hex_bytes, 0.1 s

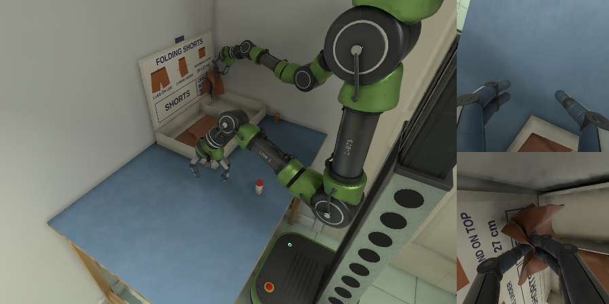R -47 600 1350, -46 84 28, 72 53 -44, 0, tips 0 -11 144, 12 3 146, -12 4 146. L -47 660 649, 0 100 -1, -99 0 11, 70, tips 0 45 146, 12 -43 147, -12 -43 147. Base. Camera 822, 1 65 76, 100 -2 0

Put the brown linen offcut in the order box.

80083783280F8017FFFF7800800800800800800800800800800800800800800800711800800800800800800800800800800800800
